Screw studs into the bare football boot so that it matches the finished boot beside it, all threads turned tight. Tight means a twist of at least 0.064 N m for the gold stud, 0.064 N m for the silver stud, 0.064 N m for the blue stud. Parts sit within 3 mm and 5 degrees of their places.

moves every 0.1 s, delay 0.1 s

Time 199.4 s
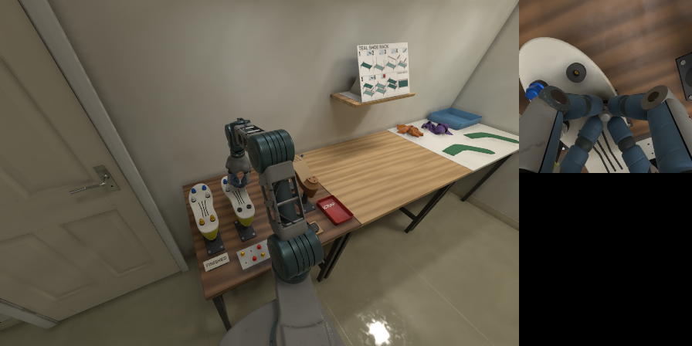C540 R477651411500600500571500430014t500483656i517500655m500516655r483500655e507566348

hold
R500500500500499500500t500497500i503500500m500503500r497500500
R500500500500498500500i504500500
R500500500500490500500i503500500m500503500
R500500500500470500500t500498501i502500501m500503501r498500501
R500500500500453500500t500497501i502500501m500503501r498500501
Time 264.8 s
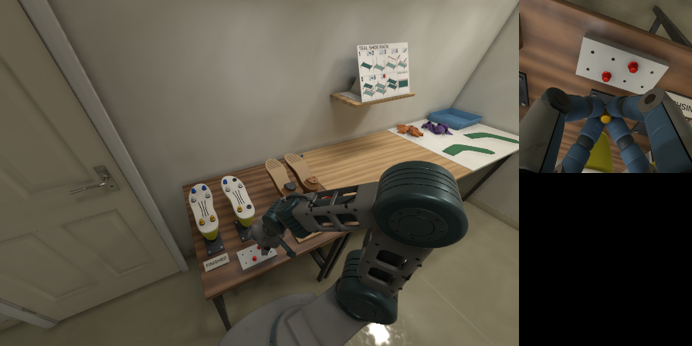C540 R504662346485593533401484498011t500485656i515500656m500515656r485500656e558554293

R499465502511486497500e526500482
R498464504507484494500e522501489
R496468509505483492500e513501497
R493474515503484491500
R490483521499485490500
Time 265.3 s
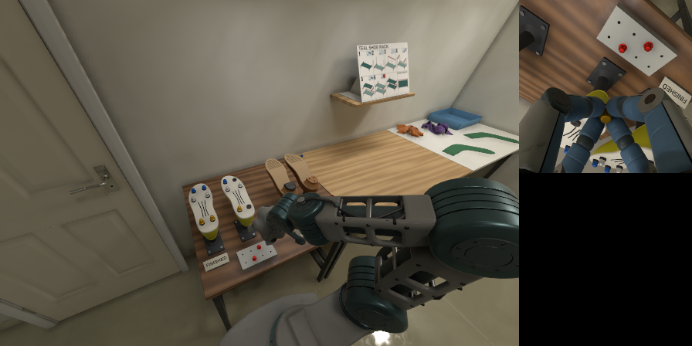C540 R503644348479587545405493470011t500485656i515500656m500515656r485500656e570554286

R489490525495486490500
R488496527491487490500
R488499527490488490500
R488501527489488490500
R488501527488488491500
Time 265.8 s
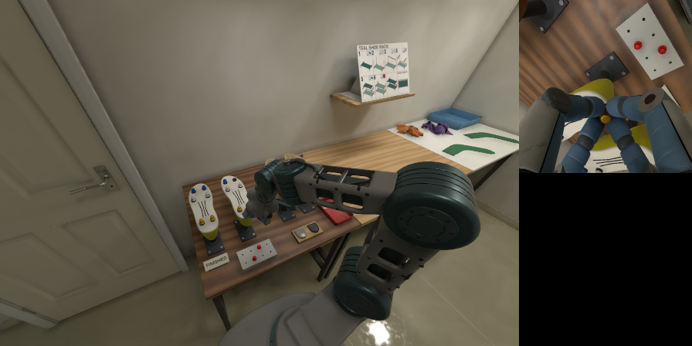C540 R498639360486594531415505447011t500485656i515500656m500515656r485500656e558554296

R488501527488489492500
R488501527488489492500
R488502526489488493500
R489502526490488494500
R491502521494491496500
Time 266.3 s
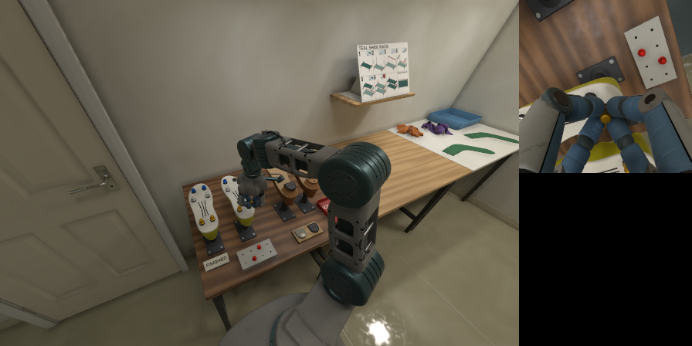C540 R492640373497600507430503429011t500485656i515500656m500515656r485500656e541557317

R494501514497494498500
R497500506499497500500
hold
R500500501
hold
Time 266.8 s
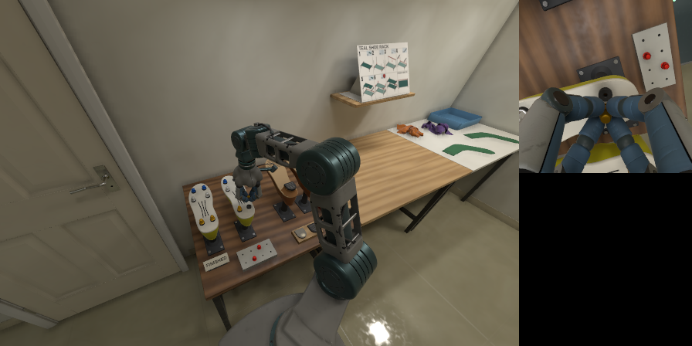C540 R489640380500600500437500422011t500485656i515500656m500515656r485500656e535560325

R500500500500500500500
R500504500
R500511500
R500516500
R500518500
R500516500
